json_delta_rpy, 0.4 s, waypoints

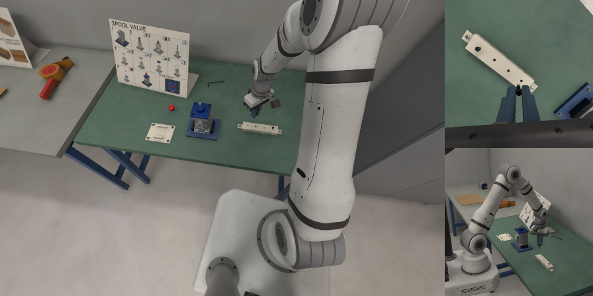R 512 177 131, 0 -1 -100, -78 62 0, 8. Camera -14 168 767, 45 13 -88, 28 -96 0

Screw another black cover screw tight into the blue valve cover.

{"arm": {"position": {"x": -17.9, "y": 43.4, "z": 23.1}, "rotation": {"roll": 0.4, "pitch": 0.3, "yaw": 34.6}, "grip": 0.00}}
